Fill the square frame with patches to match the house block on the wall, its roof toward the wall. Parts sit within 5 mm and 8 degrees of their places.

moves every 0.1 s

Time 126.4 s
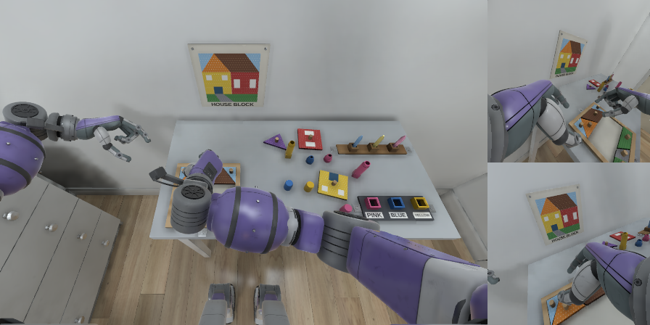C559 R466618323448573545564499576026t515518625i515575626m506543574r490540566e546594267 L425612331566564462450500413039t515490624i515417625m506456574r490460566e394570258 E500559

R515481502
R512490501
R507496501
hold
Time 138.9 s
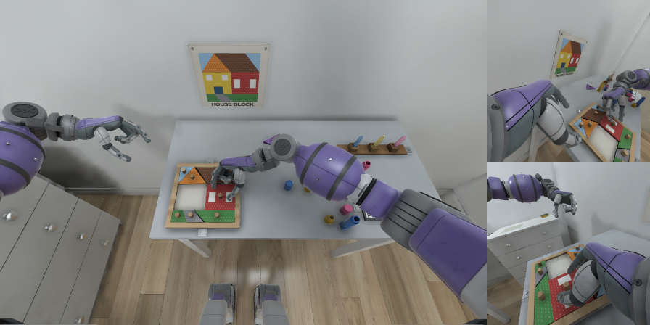C559 R484634308457571444421500561028t515516624i515575625m506543572r490540565e576585272 L425612330566564462450500413039t515490624i515417625m506456574r490460566e394570258 E500559

R512495499501516499500t500502500i500501500m500501502
R513495499501518499500m500501502
R514496499501518500500
R514497499500518500500
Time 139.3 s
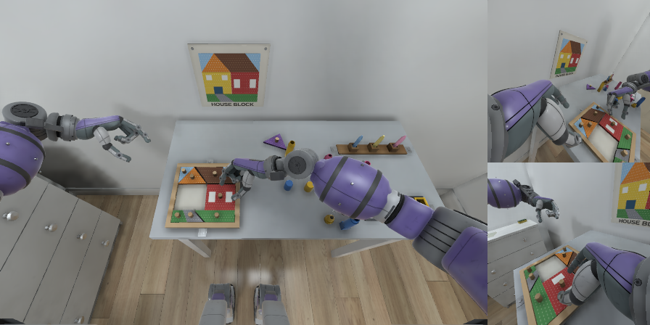C559 R489632308445572458440500580027t515518624i515576625m506544574r490541566e587584264 L425612330566564462450500413039t515490624i515417625m506456574r490460566e394570258 E500559

R515497498500518499500
R516497498501519499500
R517497499501519499500
R518498499500518499500
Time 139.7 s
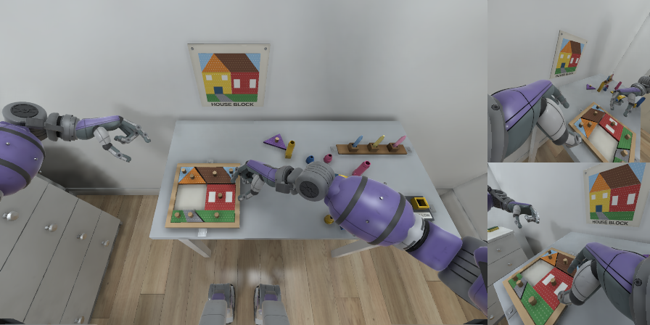C559 R496630309436573476464500593027t515518624i515576625m506544574r490541566e593585252 L425612330566564462450500413039t515490624i515417625m506456574r490460566e394570258 E500559

R518498499500518499500
R519499499500518499500
R520499499500519499500
R521499499500519499500
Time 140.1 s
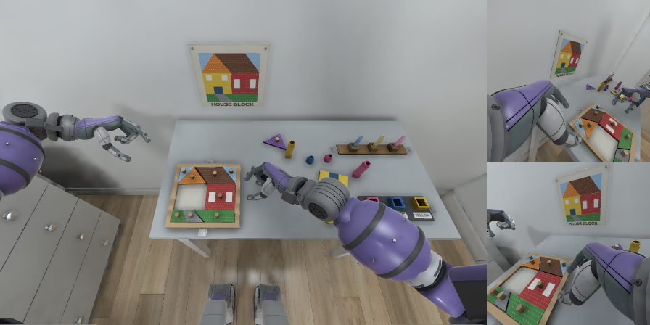C559 R505629309433574494492500600027t515518624i515576625m506544574r490541566e592589236 L425612330566564462450500413039t515490624i515417625m506456574r490460566e394570258 E500559

R521499499500518498500
R521499499500518498500
R521499499500519498500
R521500499500518498500
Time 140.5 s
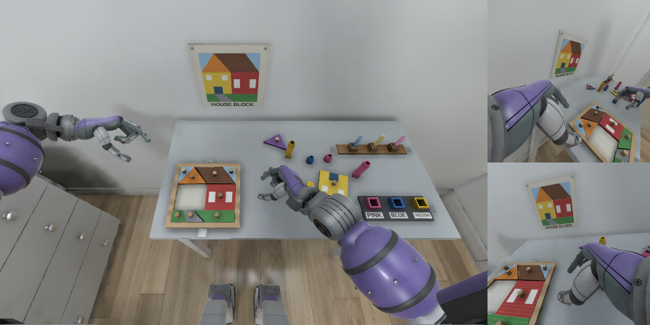C559 R515629309436576513519500598027t515518624i515576625m506544574r490541566e586592219 L425612330566564462450500413039t515490624i515417625m506456574r490460566e394570258 E500559

R521500500500518499500
R521500500500518499500e476504472
R522500499500519498500e474503474
R522500499499518498500e471503477
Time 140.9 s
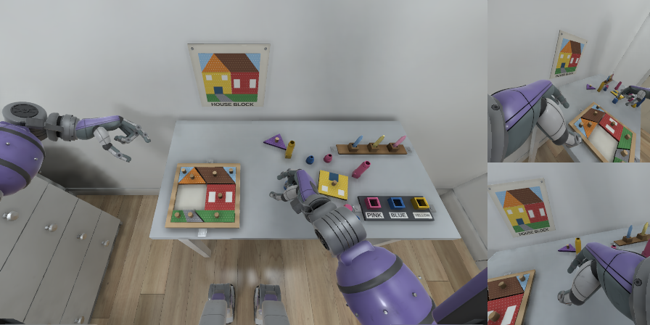C559 R525629310443577529545500589027t515518624i515576625m506544574r490541566e576594207 L425612330566564462450500413039t515490624i515417625m506456574r490460566e394570258 E500559

R521501500499518499500e469503480
R521501500499519499500e468502483
R522500500499519499500e473502487
R522500500499519499500e480501492
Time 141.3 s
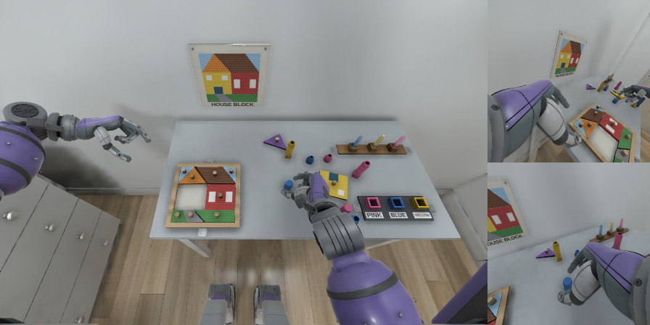C559 R535629310454578542568501573027t515518624i515576625m506544574r490541566e564594200 L425612330566564462450500413039t515490624i515417625m506456574r490460566e394570259 E500559

R521501499499518498500e485502496
R520500500499518499500e486502499
R520502500499519499500e488503502
R520500501499519499500e489504505
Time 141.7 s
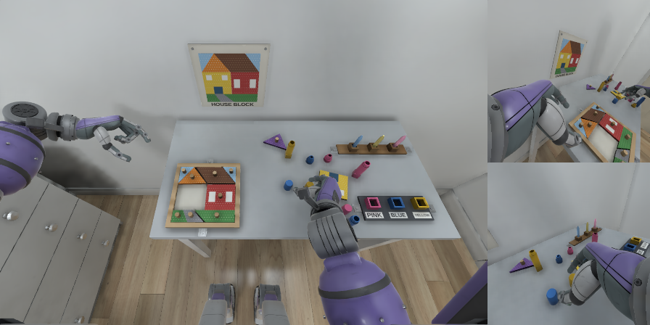C559 R543629310466579551584500554027t515518624i515576625m506544574r490541566e559595199 L425612331566564462450500413039t515490624i515417625m506456574r490460566e394570259 E500559

R519501501499518499500e491505507
R518501501499518499500e492505510
R517501501499519499500e493505512
R516501501498519500500e494506514
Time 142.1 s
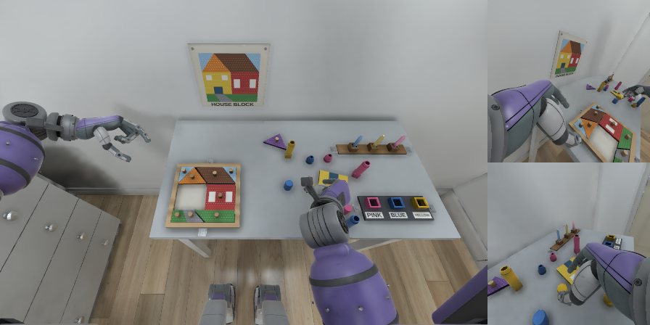C559 R553630311485580558597500526027t515518624i515576625m506544574r490541566e555597203 L425612331566564462450500413039t515490624i515417625m506456574r490460566e394570259 E500559

R515502501498518500500e496506516
R515502501498518499500e497506517
R514501501499518499500e497506519
R513501501499518500500e497506520
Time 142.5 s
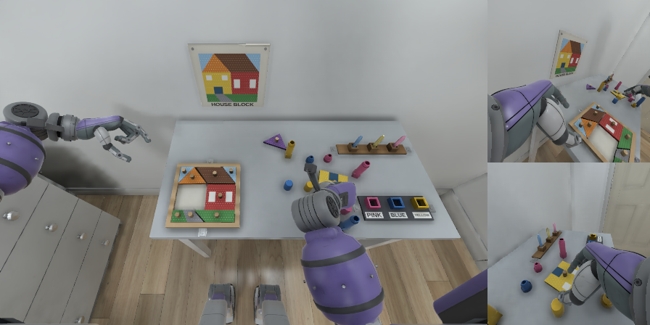C559 R559630311499581558600500501027t515518624i515576625m506544574r490541566e554600210 L425612331566564462450500413039t515490624i515417625m506456574r490460566e394570259 E500559

R511501501498518500500e498506522
R511501501498519500500e496506524
R510502502498518500500e490505522
R509502502499518501500e484504522
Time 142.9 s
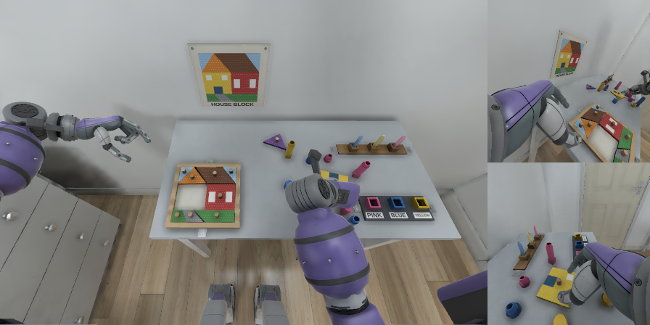C559 R565631312516583554596500471027t515518624i515576625m506544574r490541566e551602220 L425612330566564462450500413039t515490624i515417625m506456574r490460566e394570258 E500559

R507501502499518501500e482502521
R505502501498516500500e485501520
R504502502499514500500e493501519
R503502501499508500500e503501512
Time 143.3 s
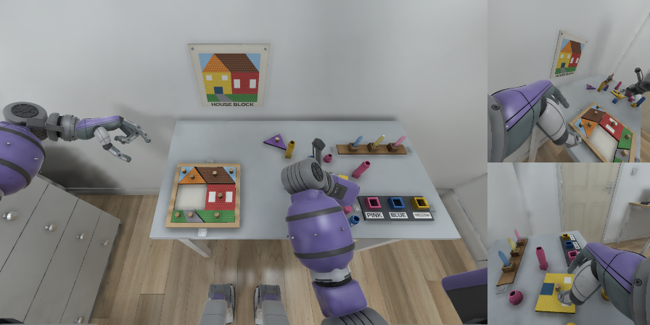C559 R568632312527584548587500450027t515518624i515576625m506544574r490541566e545603228 L425612330566564462450500413039t515490624i515417625m506456574r490460566e394570258 E500559

hold
Re506500501
R499500500500499500500
hold
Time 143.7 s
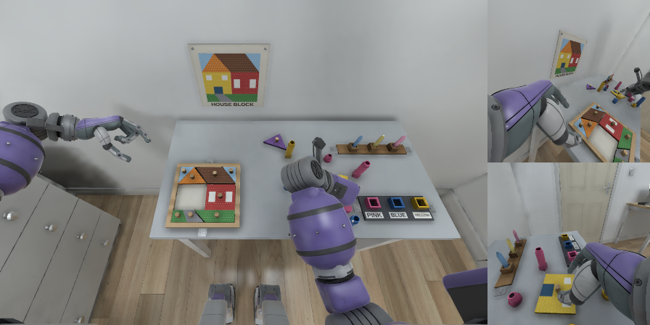C559 R568632312527584547587500450027t515518624i515576625m506544574r490541566e548603230 L425612331566564462450500413039t515490624i515417625m506456574r490460566e394570259 E500559

hold
hold
R502506503t500505500i500496500
R504511507
R505514509i500496500
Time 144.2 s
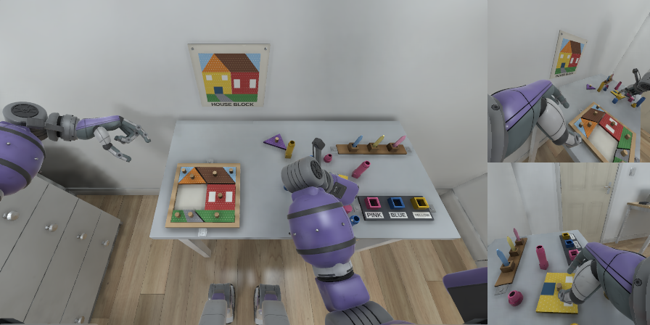C559 R569634313527584547587500450023t515521624i515574625m506544574r490541566e548603231 L425612331566564462450500413039t515490624i515417625m506456574r490460566e394570259 E500559

R505514509t500504500i500496500
R504511507t500504500i500496500
R502508504t500504500i500496500
R501505502t500504500i500496500
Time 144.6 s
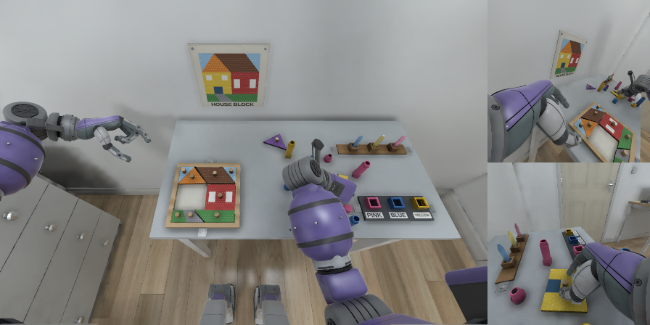C559 R571639317527584547587500450015t515526624i515568625m506544574r490541566e548603233 L425612331566564462450500413039t515490624i515417625m506456574r490460566e394570259 E500559

R501503502t500504500i500496500
Rt500504500i500496500
Rt500504500i500495500
R500500500t500504500i500495500
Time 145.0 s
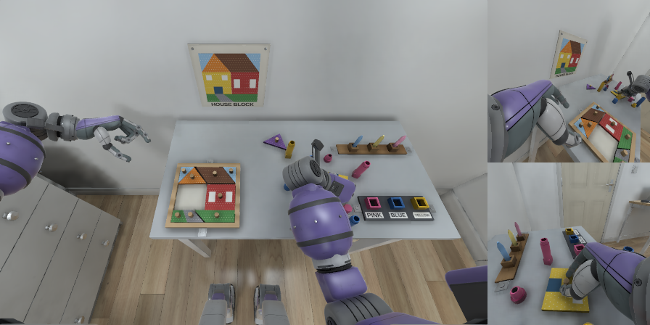C559 R571640317527584547587500450008t516531624i516563625m506544574r490541566e548603233 L425612331566564462450500413039t515490624i515417625m506456574r490460566e394570259 E500559

Rt499504500i500495500
Rt499505500i500495500
Rt500505500i501495500
R500499500t500503499i500497499
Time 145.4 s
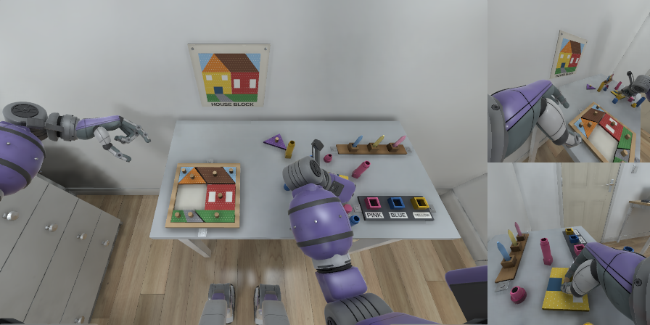C559 R571640317527584547587500450002t515534625i516559626m506544574r490541566e548603233 L425612331566564462450500413039t515490624i515417625m506456574r490460566e394570259 E500559

R500495500t501504498i501496498m500500498r500500498
R500488500t501506498i501494498m500500497r500500497
R499483500500496501500t501507499i501493499m500500497
R498481499500492501500m500500497r500500497
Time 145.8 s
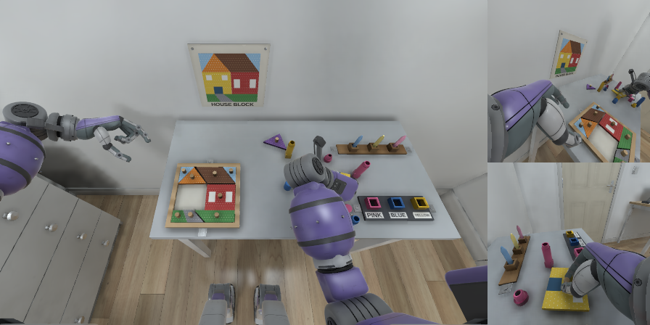C559 R571635317526584548588501452002t515535625i516559626m506544571r490541563e548603233 L425612331566564462450500413039t515490624i515417625m506456574r490460566e394570258 E500559

R496483499500487500500e515500488
R494488499500483500500e519499485
R493491499499481500500e520498483
R493493499499481500500e525496485
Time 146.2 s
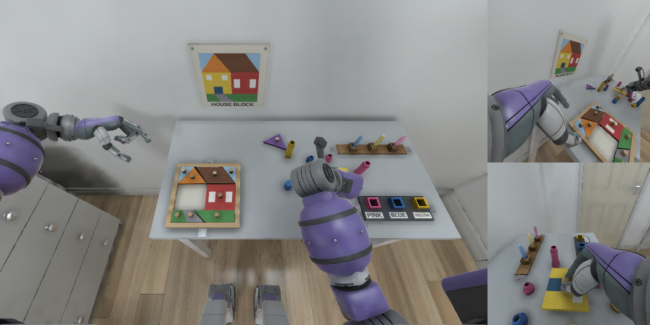C559 R568629317514584552596501474002t515535625i516558626m506544570r490541561e555603227 L425612331566564462450500413039t515490624i515417625m506456574r490460566e394570258 E500559

R491494499500481501500e527495487
R489494499500481501500e524495487
R486495498500482501500m500500499e519495488
R485495498500482500500e518494489
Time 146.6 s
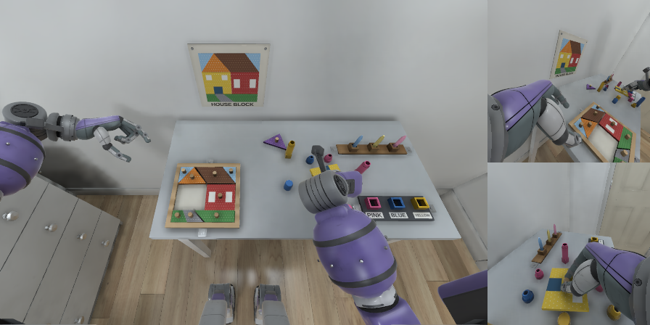C559 R562627316498585553600501501002t515535625i516558626m506544569r490541561e566600221 L425612330566564462450500413039t515490624i515417625m506456574r490460566e394570258 E500559

R483496499499481500500e518493491
R482496499499481501500e518493493
R480496499500481501500e517494495
R479497498500482500500e516495497
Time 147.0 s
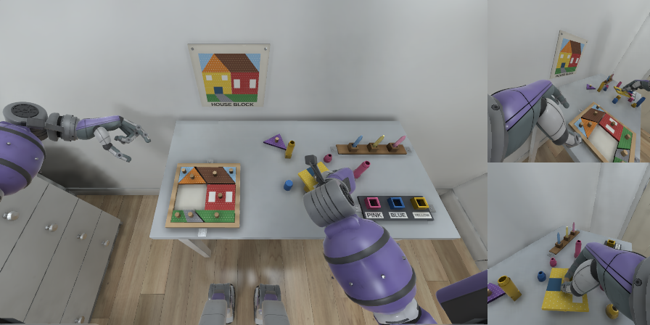C559 R554625316483585550595502530002t515535625i516558626m506544569r490541561e573598218 L425612330566564462450500413039t515490624i515417625m506456574r490460566e394570258 E500559

R477497498500482500500
R475497499499481500500
R473497499499481501500
R472497499500481501500
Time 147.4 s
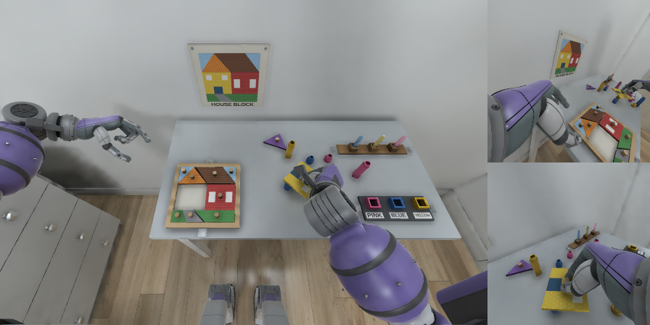C559 R542624314470585542584502555002t515535625i516558626m506544569r490541561e578596219 L425612330566564462450500413039t515490624i515417625m506456574r490460566e394570258 E500559

R471498498500481500500e511496508
R471498498499482500500e509497511
R469498499499481500500e506498513
R468499499500481500500e505499514
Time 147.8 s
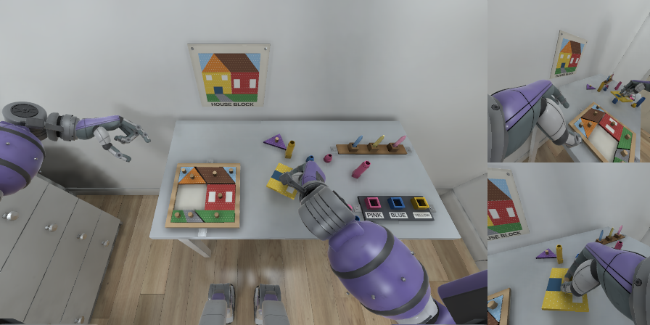C559 R529623313460586532565503576002t515535625i516558626m506544569r490541561e582595223 L425612331566564462450500413039t515490624i515417625m506456574r490460566e394570258 E500559

R468499499500481500500
R467499499499481500500
R467499499499481500500
R466500498499481500500
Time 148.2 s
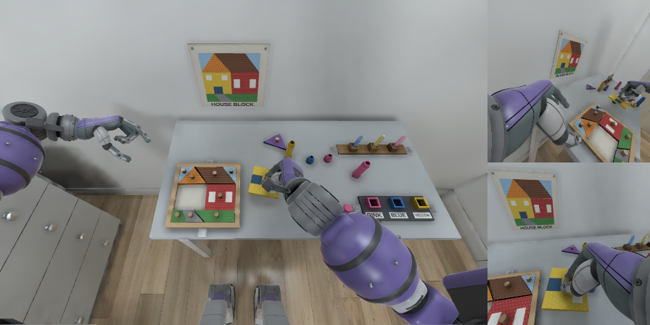C559 R516623312454586520544503590002t515535625i516558626m506544569r490541561e582595230 L425612330566564462450500413039t515490624i515417625m506456574r490460566e394570258 E500559

R466500498500481501500e499500522
R466500499500481500500e498499524
R468500499500482500500e495499524
R468499499499482500500
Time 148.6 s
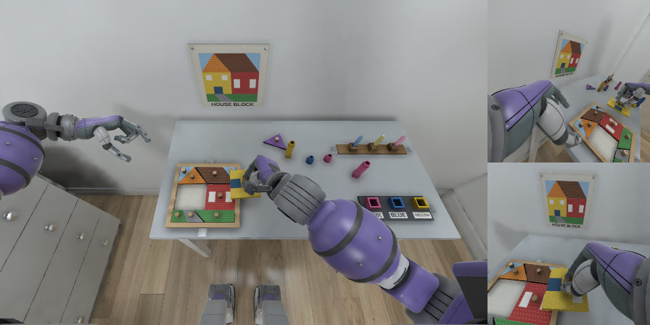C559 R501623311450587506517503599002t515535625i516558626m506544569r490541561e580595240 L425612331566564462450500413039t515490624i515417625m506456574r490460566e394570259 E500559

R469501499499481500500
R469501499500481500500
R471501499500482500500
R472501499500482500500
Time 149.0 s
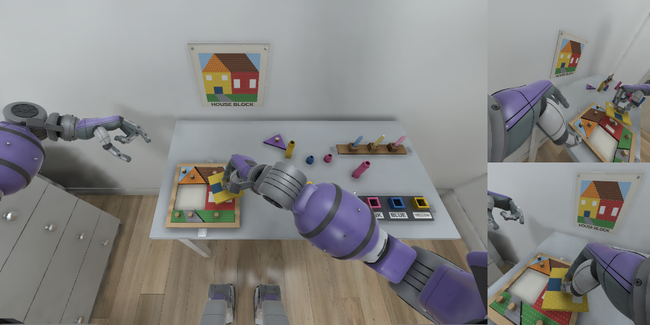C559 R487624310451587492489503599002t515535625i516558626m506544569r490541561e577595251 L425612330566564462450500413039t515490624i515417625m506456574r490460566e394570258 E500559

R473501500500481500500
R475502500500481500500
R477502500500482499500
R477502499500482499500
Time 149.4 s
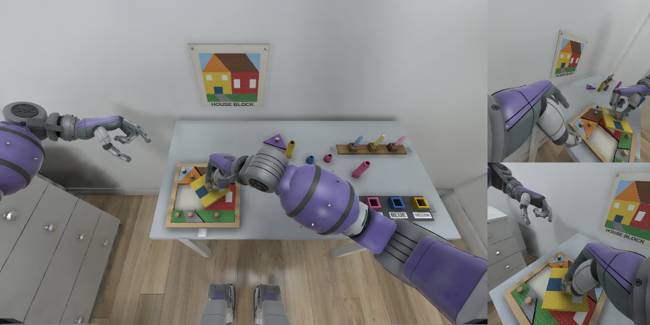C559 R475625309457587477459504591002t515535625i516558626m506544569r490541561e572592263 L425612331566564462450500413039t515490624i515417625m506456574r490460566e394570258 E500559

R479502499500481500500
R481503500500482500500
R483504500500482499500
R484503500500481500500
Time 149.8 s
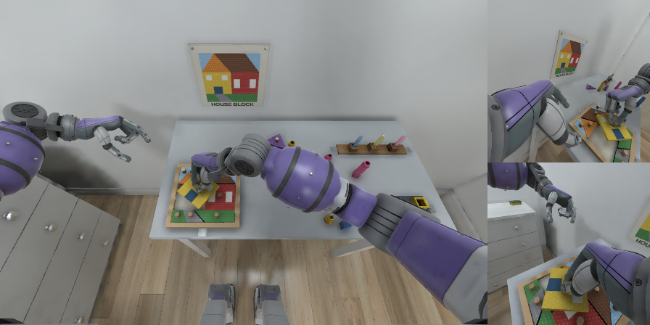C559 R466626308466588466435504576002t515535625i516558626m506544569r490541561e566588273 L425612331566564462450500413039t515490624i515417625m506456574r490460566e394570258 E500559

R486504500500481500500
R487504500500481500500
R489504500500482499500e484486521
R491505500500482499500e484485520
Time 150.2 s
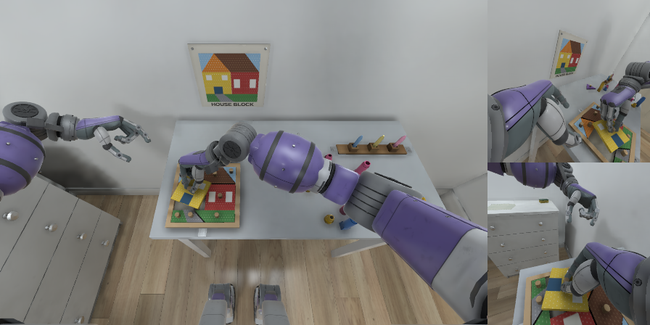C559 R462628308476588458418505557002t515535625i516558626m506544569r490541561e559583283 L425612331566564462450500413039t515490624i515417625m506456574r490460566e394570258 E500559

R493506500501481500500
R494508500501482500500
R495510500500484499500
R497510500500487500500
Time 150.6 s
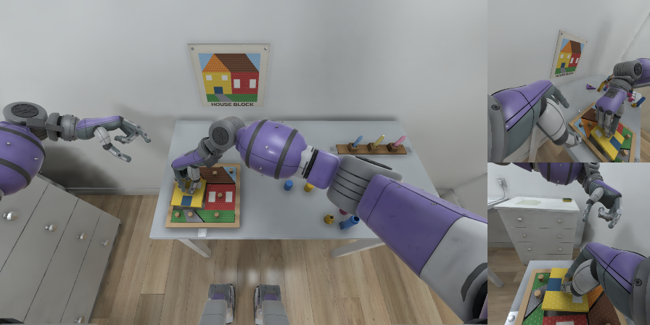C559 R459631308489588454406505533002t515535625i516558626m506544569r490541561e550579288 L425612331566564462450500413039t515490624i515417625m506456574r490460566e394570259 E500559

R498507500501493500500
hold
hold
hold
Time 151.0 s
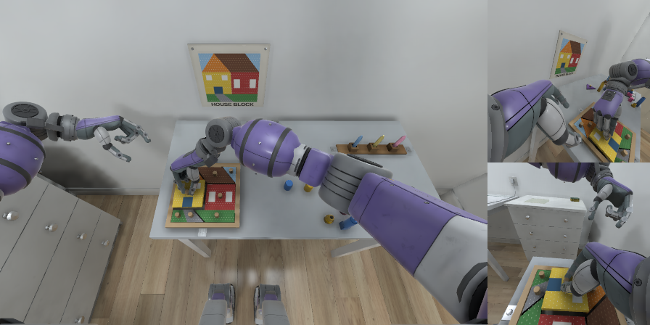C559 R458633308493589454403505524002t515535625i516558626m506544569r490541561e548579288 L425612331566564462450500413039t515490624i515417625m506456574r490460566e394570259 E500559

hold
R501501499501499500500
R502501498
R502502499501499500500
R501504500
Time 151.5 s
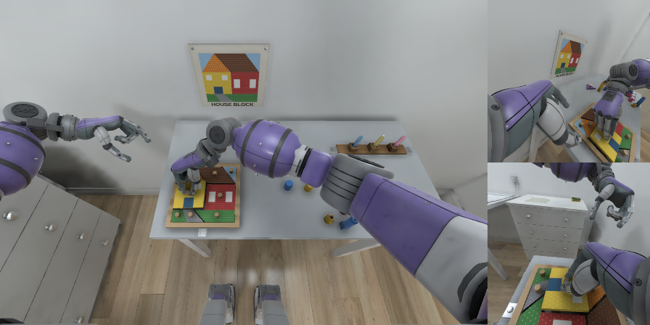C559 R459634308494589455403505523002t515535625i516558626m506544569r490541561e548579288 L425612331566564462450500413039t515490624i515417625m506456574r490460566e394570259 E500559

R500505500
R500505499
R499504498
R499503498500500501500
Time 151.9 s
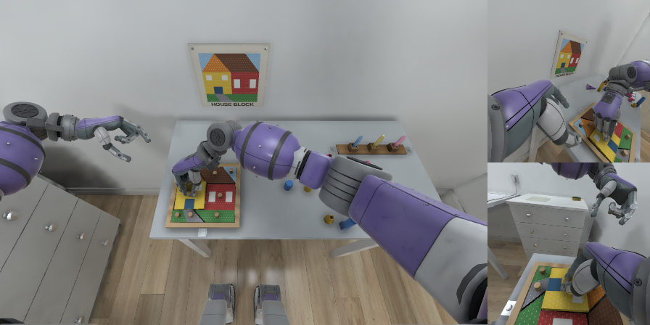C559 R459636307494589455403505523002t515535625i516558626m506544569r490541561e548580287 L425612331566564462450500413039t515490624i515417625m506456574r490460566e394570259 E500559

R500504500496500505500
R502507503493500507500
R502506502494500506500
R501504501
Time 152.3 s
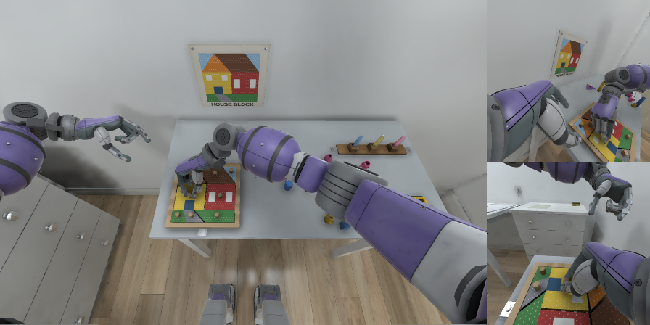C559 R459638307487585449403499523002t515535625i516558626m506544569r490541561e546582285 L425612331566564462450500413039t515490624i515417625m506456574r490460566e394570258 E500559

hold
hold
hold
Rt500503499i500497499
R500500500501500500500t499500500i500500501
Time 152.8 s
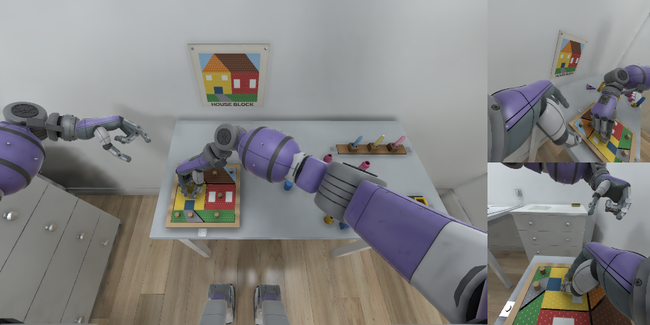C559 R459638308486585449403498523002t515534625i516558626m506544569r490541561e546582285 L425612331566564462450500413039t515490624i515417625m506456574r490460566e394570259 E500559

Rt500499500i500501500
R500500499501500499500t500498500i500501499
R500500499502500499500t500498500i500503499
R500498500t500497500
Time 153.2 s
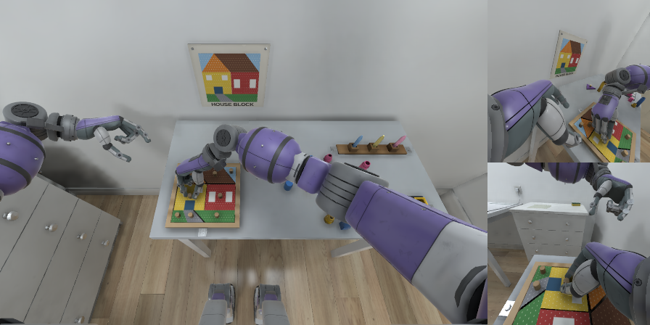C559 R459638307487586451403499523006t515532625i516561626m506544569r490541561e547582285 L425612331566564462450500413039t515490624i515417625m506456574r490460566e394570259 E500559

R500494501499501501500t500494499i499508499m500500502r500500502
R501488501497501501500t500490499i499511499r500500503
R509482501t500486499i500514499m500500502r500500504
R517477502499502500500t500484500i500516500m500500502
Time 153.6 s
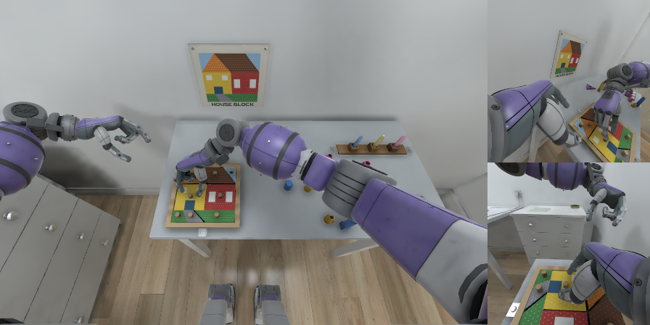C559 R462632308486585449403498524025t515519624i515574625m506544571r490541565e550581286 L425612331566564462450500413039t515490624i515417625m506456574r490460566e394570259 E500559

R526476502500508500500m500500502
R532475502500513500500i500506500m500500503r500500501e549496494
R539472502499517500500
R543470503499518500500
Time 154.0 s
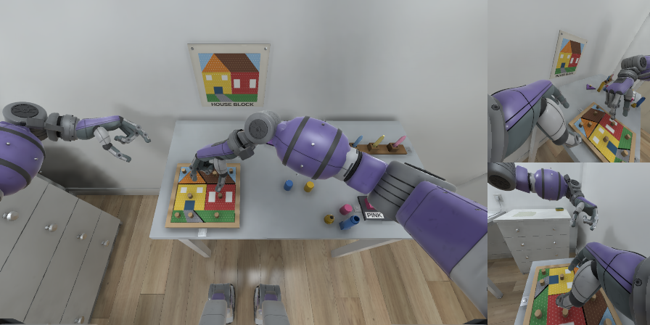C559 R477620309476585453410499544038t515511625i515583625m506544574r490541566e570579283 L425612330566564462450500413039t515490624i515417625m506456574r490460566e394570258 E500559

R544472503499518501500
R544474503500518501500
R541479502500519500500
R536485502499518500500
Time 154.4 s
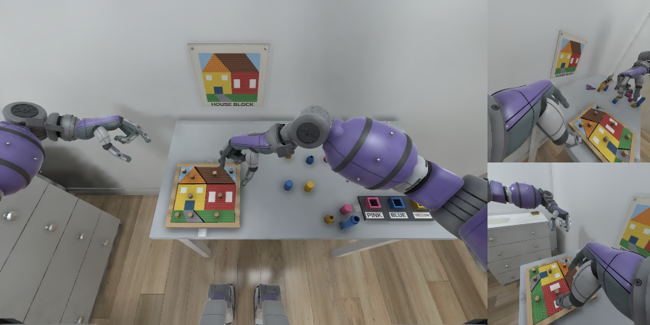C559 R494610311463585463427498568038t515510625i515583625m506544574r490541566e591574274 L425612331566564462450500413039t515490624i515417625m506456574r490460566e394570259 E500559

R527492502499512500500
R520497501499507500500
R511500500500503500500
R504501500500501500500
